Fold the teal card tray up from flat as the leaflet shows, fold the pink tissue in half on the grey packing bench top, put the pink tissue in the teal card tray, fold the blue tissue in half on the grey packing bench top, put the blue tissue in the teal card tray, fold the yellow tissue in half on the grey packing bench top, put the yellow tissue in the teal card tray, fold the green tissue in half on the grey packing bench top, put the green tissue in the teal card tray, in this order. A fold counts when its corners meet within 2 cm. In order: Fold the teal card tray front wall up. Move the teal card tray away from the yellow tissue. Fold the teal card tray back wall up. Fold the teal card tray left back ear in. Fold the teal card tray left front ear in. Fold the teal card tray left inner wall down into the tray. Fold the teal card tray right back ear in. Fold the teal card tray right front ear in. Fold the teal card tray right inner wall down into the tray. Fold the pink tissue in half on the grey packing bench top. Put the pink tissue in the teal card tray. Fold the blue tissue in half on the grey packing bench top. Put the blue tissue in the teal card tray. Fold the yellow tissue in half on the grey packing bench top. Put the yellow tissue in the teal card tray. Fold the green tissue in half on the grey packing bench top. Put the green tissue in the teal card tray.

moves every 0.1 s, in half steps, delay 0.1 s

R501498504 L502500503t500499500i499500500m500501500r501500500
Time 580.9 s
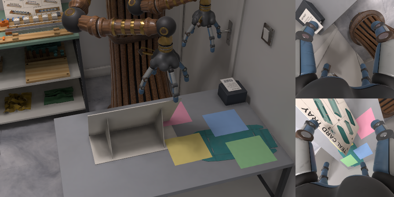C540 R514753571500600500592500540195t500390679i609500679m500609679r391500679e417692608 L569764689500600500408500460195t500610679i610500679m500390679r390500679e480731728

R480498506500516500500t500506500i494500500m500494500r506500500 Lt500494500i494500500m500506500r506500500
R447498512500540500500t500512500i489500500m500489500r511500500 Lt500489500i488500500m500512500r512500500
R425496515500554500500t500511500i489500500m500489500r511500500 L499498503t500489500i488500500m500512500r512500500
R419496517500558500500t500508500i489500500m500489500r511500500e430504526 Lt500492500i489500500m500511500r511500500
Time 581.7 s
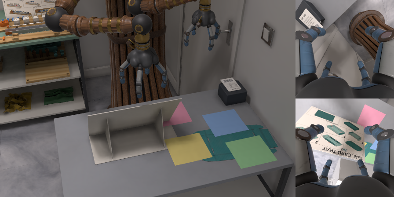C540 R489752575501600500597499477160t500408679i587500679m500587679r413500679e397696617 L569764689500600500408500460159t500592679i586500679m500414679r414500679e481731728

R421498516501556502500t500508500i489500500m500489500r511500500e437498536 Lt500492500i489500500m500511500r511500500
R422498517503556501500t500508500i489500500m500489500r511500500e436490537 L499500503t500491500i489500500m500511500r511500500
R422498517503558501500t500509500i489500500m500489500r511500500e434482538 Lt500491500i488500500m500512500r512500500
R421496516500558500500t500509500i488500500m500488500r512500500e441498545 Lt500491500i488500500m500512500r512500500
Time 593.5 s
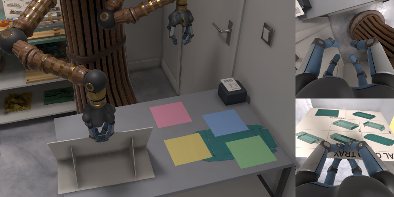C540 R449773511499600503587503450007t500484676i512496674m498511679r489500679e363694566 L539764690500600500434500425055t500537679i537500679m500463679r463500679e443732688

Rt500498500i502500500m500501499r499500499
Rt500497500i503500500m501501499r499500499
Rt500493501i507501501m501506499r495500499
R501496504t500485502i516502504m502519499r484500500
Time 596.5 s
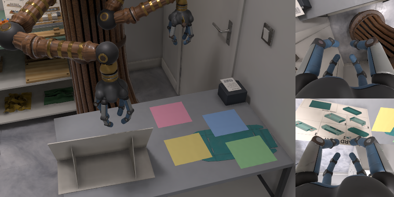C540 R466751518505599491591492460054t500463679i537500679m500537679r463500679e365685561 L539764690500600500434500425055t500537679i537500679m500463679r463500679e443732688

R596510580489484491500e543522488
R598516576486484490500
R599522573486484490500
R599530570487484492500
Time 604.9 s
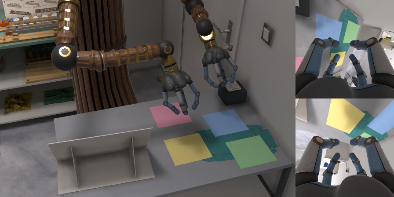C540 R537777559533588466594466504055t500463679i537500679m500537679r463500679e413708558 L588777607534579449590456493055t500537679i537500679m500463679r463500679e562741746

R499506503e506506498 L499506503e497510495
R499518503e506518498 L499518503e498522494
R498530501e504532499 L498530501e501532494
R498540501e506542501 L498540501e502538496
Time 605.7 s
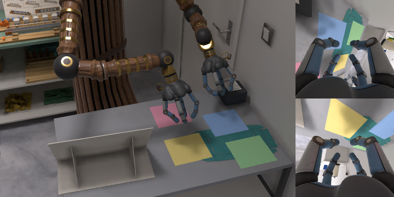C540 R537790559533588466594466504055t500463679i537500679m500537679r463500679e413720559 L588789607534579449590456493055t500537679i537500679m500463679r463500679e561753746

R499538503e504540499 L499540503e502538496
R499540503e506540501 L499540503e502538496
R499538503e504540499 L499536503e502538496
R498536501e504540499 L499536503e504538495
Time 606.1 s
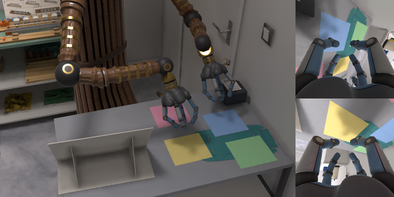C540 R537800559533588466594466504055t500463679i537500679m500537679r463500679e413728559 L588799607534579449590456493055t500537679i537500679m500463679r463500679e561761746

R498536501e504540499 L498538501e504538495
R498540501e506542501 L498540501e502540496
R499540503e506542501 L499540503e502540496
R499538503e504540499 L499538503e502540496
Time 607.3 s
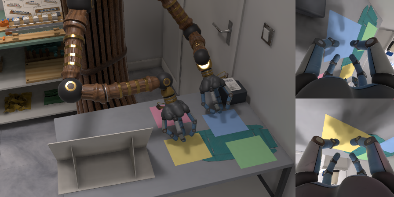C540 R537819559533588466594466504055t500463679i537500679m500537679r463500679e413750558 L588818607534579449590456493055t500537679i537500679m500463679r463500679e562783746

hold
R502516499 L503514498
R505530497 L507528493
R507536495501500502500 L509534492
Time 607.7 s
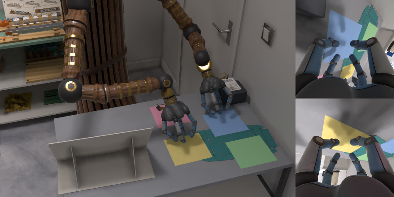C540 R537820559533588466594466504055t500463679i537500679m500537679r463500679e413750558 L588820607534579449590456493055t500537679i537500679m500463679r463500679e562783746

R505534497 L509530492
R502526499 L505524497
R500516500 L501516502
R498514501t500497501 L499510503
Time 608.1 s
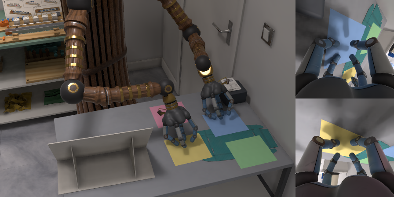C540 R538827557532589466594467504052t500466678i536501678m500537679r463500679e414753560 L590826605534579449590456493053t500537679i535501678m499464678r463500679e561784744

R501512502t500496502 L501508502i503498501
Rt500494503 Lm503497502
Rt500493503i503497502 Li505497502m504496502
Rt500492504 Li506496502m504495502
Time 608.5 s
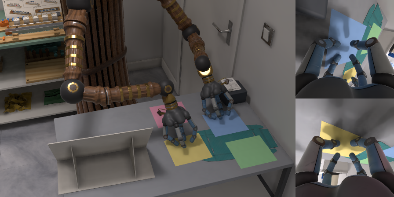C540 R538827557532589466595468504051t500467677i535502678m500537679r463500679e415753560 L590827605534579449590457493052t500537679i534502677m497466677r463500679e561784745

R501510502499498498500t500491504i504497502 Lm505494502
R498506501t500491504i504497502 L498502501i507495503m505494503
R495504503501498497500t500490504i505497502 L494498502500498500500m506494503
R487504506t500490504i505497502 L487498502i507495503m506493503
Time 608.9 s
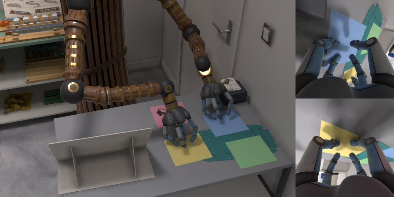C540 R538827558532589466595468505052t500466678i535501678m500537679r463500679e415753560 L590827605534579449590457493053t500537679i535501678m499465678r463500679e561784744

R481504508t500490504i505497502 L481500504i507495502
R478504510t500489504i505497502 L479502505m503493502
R478506510 L479504505
R480506509t500489503i505498501e487498499 L479504505m501493502
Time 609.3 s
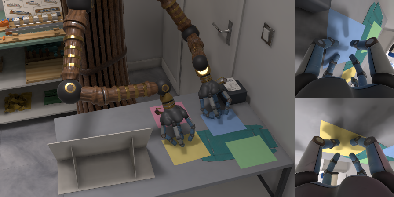C540 R536827559533588467594467506053t500465679i537500679m500537679r463500679e411753560 L587826606535579449590456494054t500537679i538500679m502464679r463500679e559785745

R480506509 L477504506
R478506508t500489503 L479506505
R480508509 L480506506
R480508509i503498501 L481504508500502500500m501493501
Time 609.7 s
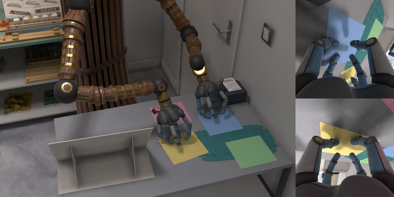C540 R531826560533588467594467506055t500463679i539500679m500537679r463500679e408753560 L583826607535579449590456494054t500537679i538500679m501463679r463500679e557786745

R480508509i502498501 L482504510
R480508509 L486504512i504497501m500494502
R480508509500502500500 L486504512
R480508509i502499501 L486504515
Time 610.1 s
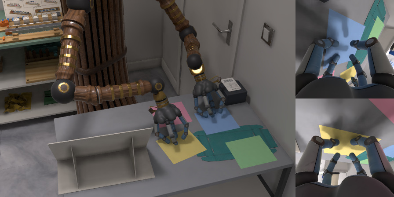C540 R528827562533588467594467505055t500463678i538500679m500537679r463500679e404753561 L580826608535579449590456493056t500537679i538499679m500462679r463500679e556787747

R478506510t500489504 L487504516
R478506510 L489504515
R480508509 L490504517
R480508509 L491504518m503495502e487506513
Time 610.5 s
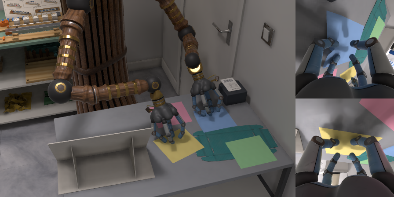C540 R524826563533588466594467505055t500463679i538500679m500537679r463500679e401753561 L577826611535579449590456493056t500537679i537499679m499462679r463500679e554788750

R480508509 L492504520i504498502
R480508509 L492504520i505499502m503496501
R480508509 L492504520i505499502
R480508509501502502500t500488503i501498500 L492504520m503496501
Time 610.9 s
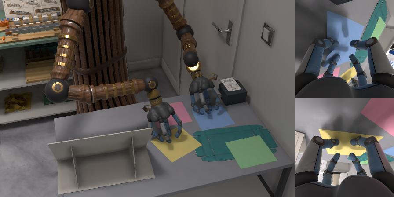C540 R520827565533588466594467505054t500464679i538500679m500537679r463500679e398753562 L576826615534579449590456493055t500537679i537499679m499462679r463500679e552789753

R480508509 L495504521i505499502m503495501
R480508509 L495504521
R480506509 L495504521m504495502
R484506509t500489504i502499501 L493504522
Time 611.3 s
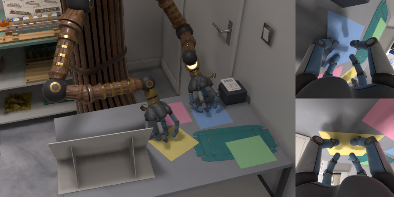C540 R517827566532588466594467504055t500463678i537500679m500537679r463500679e395754563 L575826618534579448590456493055t500537679i537500679m500462679r463500679e552789757

R487506506 L493504522
L493504522
L495504521m503495502e493502515
Ri501500501 L496504515
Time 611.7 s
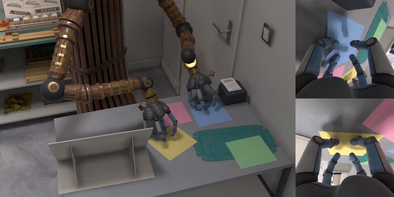C540 R515827567532588466594468504055t500463678i538499679m500537679r463500679e393754563 L573826623534578448590456493055t500537679i537500679m500463679r463500679e551788762

L495504511i506498502
Rt500490503 L497504507
hold
Rt500491503
Li506497501
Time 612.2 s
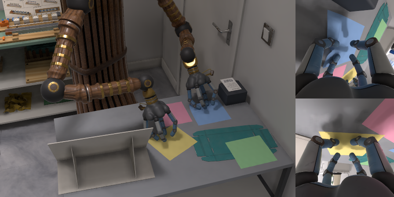C540 R515827567532589466595468504055t500463678i537500679m500537679r463500679e393754563 L572826625534579449590456493055t500537679i537500679m500463679r463500679e551788763

Ri502500500
hold
R497506502498500497500 L499502503
R493506505490500490500t500491503i501500500 L499492503i505498502
R491504508482502481500t500492503e467518523 L499480503m503495501
R488504511477502477500e460524530 L498470501i502500501
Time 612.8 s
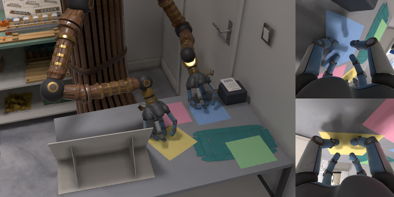C540 R515827567533588465594466505055t500463678i538500679m500537679r463500679e391754564 L572826625534579449590456493055t500537679i539499679m501462679r463500679e551788763

R490504510480500478500e459526533 L499464496499498503500t500497500i495501499m498506499r503500500
R493504507488502486500 L511470470500494510500t500492500i488502499m497513499r508500500
R496504505495504493500 L521478442498492518500t500488500i485502499m498515499r512500500
R497504502501506497500i500499500 L525488427499490523500t500498499i494501498m499505498r504500499
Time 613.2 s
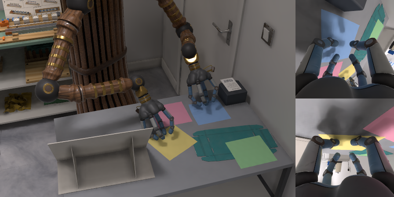C540 R514826568545575452588454510054t500464678i538501679m500537679r463500679e384759570 L573819624533579449591458494054t500535679i540499680m502461680r464500679e552789758

R495504503502512499500 L528494425497488524500t500489495i483500492m500517492r516500493e551472422
R495504503502514499500 L529498422495486525500t500497500i495500500m500504500r503500500e562458428
R496504505502516499500i500499501 L532500415495486525500t500492497i488500495m500512495r511500495
R495504503500518500500 L531508411495486528500t500486492i480500488m500520488r520500488
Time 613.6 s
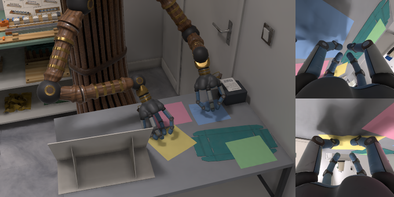C540 R513826568542574448588453504054t500464678i537500679m500537679r463500679e385762572 L579818605522585451597477504024t500523676i522500676m500479676r479500676e561783741

R493504505500518500500 L530524414495486528500t500501501i501500501m500499501r499500501e509480418
R495504503500518500500 L529534429495486525500t500498500i496500499m500504499r504500499
R495504503502518499500 L514524461496492515500t500509506i513499508m500487508r487499508
R496504505502518499500i501500500
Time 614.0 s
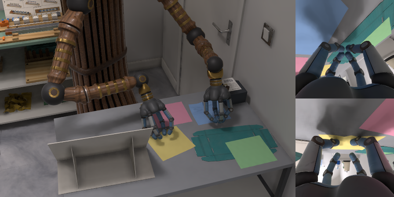C540 R512826568536574444588453495054t500464678i537500679m500537679r463500679e389768576 L584822588510587452599496513013t500518675i515500673m500486673r485500673e565778723

R496504505500518500500 L502498503t500506503r491500505
R496504505500516500500
R497504502500518500500
R497504502500518500500
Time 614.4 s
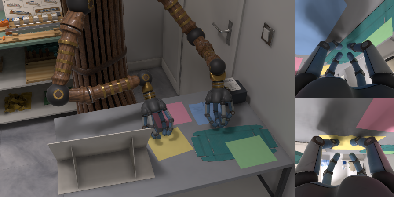C540 R511826569528574439587453483054t500464678i537500679m500537679r463500679e392773580 L586824585508587451599500515029t500524679i524500679m500476679r476500679e565778722

R497504502500512500500
R497504502500508500500
Rt500490503
hold
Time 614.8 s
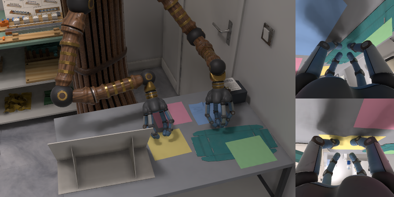C540 R511826568522574437585453475054t500464678i537500679m500537679r463500679e396777583 L586824585508587451599500515030t500525679i525500679m500476679r476500679e565778722

R498504501502502499500i501499500
hold
hold
hold
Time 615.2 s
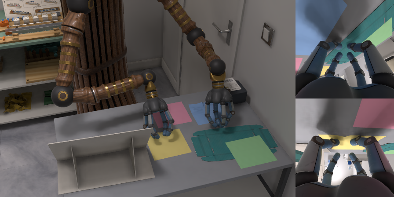C540 R511826568522575437584453474054t500464678i537500679m500537679r463500679e396777583 L586824585508587451599500515030t500525679i525500679m500476679r476500679e565778722

hold
hold
L500500500
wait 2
R498502504
R498492504t500490504
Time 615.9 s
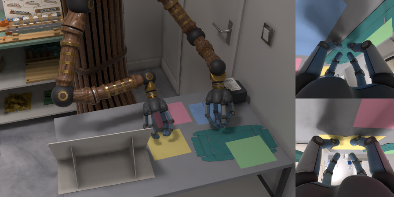C540 R511826568522575437584453474054t500464678i537500679m500537679r463500679e396777583 L586824585508587451599500515030t500525679i525500679m500476679r476500679e565778722

R497482502
R497470499t500494502i500501500
R506466498502500499500t500506499i497501500m500497500r503500500
R548476489514500495500t500516498i492500500m500491500r508500500
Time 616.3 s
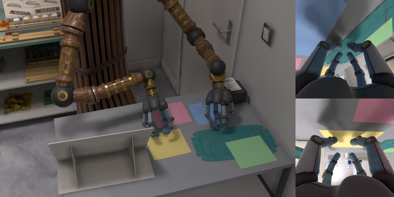C540 R511821568522575437584453473063t500455682i537500679m500537679r463500679e396777583 L586824585508587451599500515030t500525679i525500679m500476679r476500679e565778722

R592490478528500491500t500519498i488500500m500488500r512500500e563514503
R612498472535500488500t500517498i488500500m500487500r513500500e578510500
R613500471534498486500t500514499i487500500m500487500r513500500e579502494
R612500472534498486500t500507499i489500499m500494499r506500499e579492487
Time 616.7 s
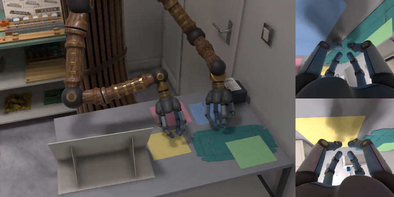C540 R531820564526585454581455463028t500477679i525500679m500525680r475500679e408779583 L586824585508587451599500515030t500525679i525500679m500476679r476500679e565777722

R612498472536498485500t500505499i494500499m500494499r506500499e580482482
R613500471535498483500t500503499i496500498m500495498r505500498e580474479
R612502469535500483500t500508496i490500494m500487494r513500494e582468478
R612504469535500483500t500501500i499500500m500499500r501500500e583464479
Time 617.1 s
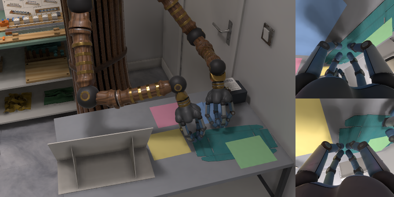C540 R556821558534591478577459452012t500484678i516500678m500516678r484500678e426775579 L586824585508587451599500515030t500525679i525500679m500476679r476500679e565778722

R611506470535498483500t500504497i493500496m500493496r507500496e586462484
R604516472533498485500t500497502i504500503m500504503r496500503e588462490
R595522476531500486500t500497502i503500502m500503502e587462499
R562514484521500488500
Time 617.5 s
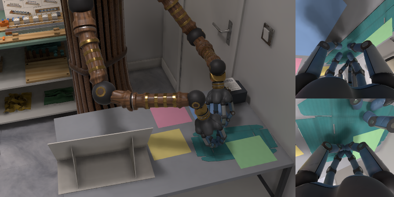C540 R580824552542591502574466442008t500486677i514500677m500514678r486500677e445766575 L586824585508587451599500515030t500525679i525500679m500476679r476500679e565778722

R523502494i501500501
hold
hold
hold
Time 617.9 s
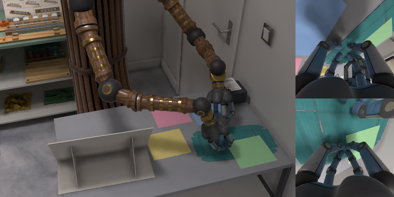C540 R585826551546589508573467440012t500484679i516500679m500516679r484500679e452763575 L586824585508587451599500515030t500525679i525500679m500476679r476500679e565778722

hold
hold
R498500501
hold
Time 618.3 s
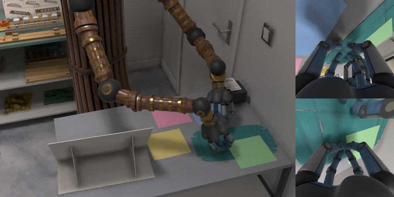C540 R585826551546588508573467440012t500484679i516500679m500516679r484500679e452763575 L586824585508587451599500515030t500525679i525500679m500476679r476500679e565778722

hold
hold
R499504503
R499516503
R499526503
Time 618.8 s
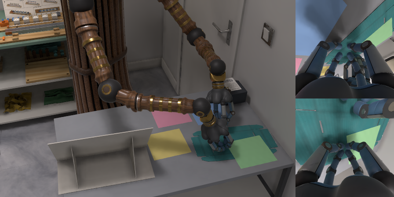C540 R585827551546588507573467440012t500484679i516500679m500516679r484500679e452763576 L586824585508587451599500515030t500525679i525500679m500476679r476500679e565778722

R498530501
R498536501
R498540501t500493504r496497502
R500542500t500490506r494495504
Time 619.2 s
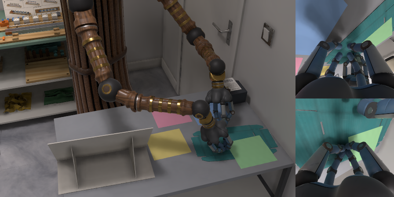C540 R585829551547588507573466440005t500492674i516500679m501516679r489504676e453764577 L585824585508587451599500515030t500525679i525500679m500476679r476500679e565777722

R502542499t500487507r492494505
R502542499t500485509r490493506
R500544500t500483510r489493507
Rt500481511r488492507
Rt500479511r486491508
Rt500476512r484491509
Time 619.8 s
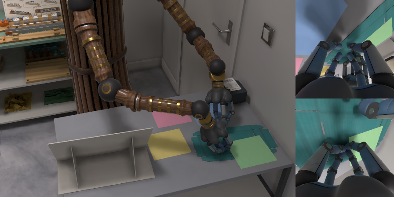C540 R585830551547588507572466440005t500493673i516500679m501517679r490504675e453765577 L586824585508587451599500515030t500525679i525500679m500476679r476500679e565777722

Rt500474513r483490509
Rt500472513r481489509
R499546503t500471513r480488510
R497546507t500469514r479488510
R494544509t500467514r477487510
Rt500466514r476487510
R494546509t500465514r474486511
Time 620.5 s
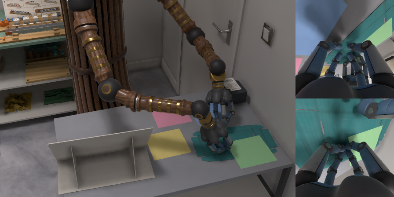C540 R585829551548588507572466440006t500491674i516500679m501517679r490503676e452765577 L586824585508587451599500515030t500525679i525500679m500476679r476500679e565777722

Rt500464514r473486511
Rt500463514r471486511
Rr470485511
Rt500462514r469485511
Rt500462515r468485512
Rr467485512
Rr465485512 L500502500
Rr464486512 L498510501
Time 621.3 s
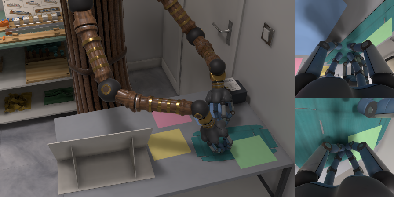C540 R585829550548587506572465440008t500489675i516500679m500516679r489500677e452765577 L586824585508587451599500515030t500525679i525500679m500476679r476500679e565777722

Rr463486512 L498518501
Rt500462514r462486512 L499520498
Rr461486512 L499516496
Rr460486512 L500508490
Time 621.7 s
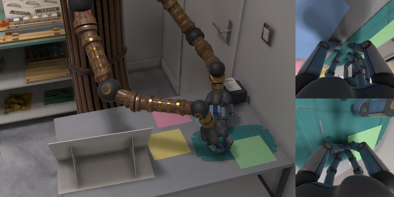C540 R585829550548587506572465440008t500488676i516500679m500516679r488500677e452765577 L585827585508587451599500515030t500525679i525500679m500475679r476500679e564778722

Rr459486512 L503502486
Rt500462513r459486512 L503502483
Rt500461513r458486512 L503502483
Rr457486512 Li500501501
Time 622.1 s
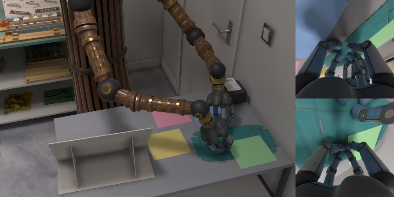C540 R585829550548587506572464440009t500488676i516500679m500516679r488500677e452765577 L586827583508587451599500515030t500525679i526499679m500475679r476500679e565777720

Rr456486512
Rr455486512
Li497501500
Rr454486512 L502506492i496501500
Rr453486513 L502500492
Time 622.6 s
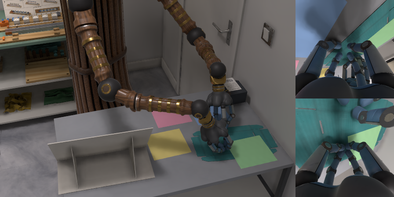C540 R585829550548587506572464440009t500488676i516500679m500516679r488500677e452765577 L586827583507587452599500515030t500525679i528499679m500475679r476500679e565776719

Rt500462514r453485513 L502496492i495502499
Rr452485513 L502490492i493502498
L502486489
Rt500463513 L504484488i489501496
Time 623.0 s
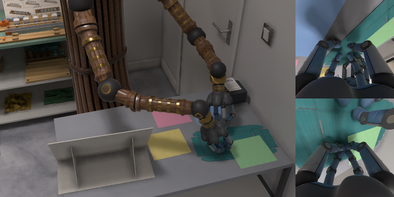C540 R585829550548587506572464440009t500488676i516500679m500516679r487500677e452765577 L586826583507587452599500515030t500525679i530500681m500475679r476500679e566776718

R492550513r452485512 L503486486i486501495
L503486483i483501493
Rr451486512 L502484482i480501492
Rr451486512 L504486481i476502490
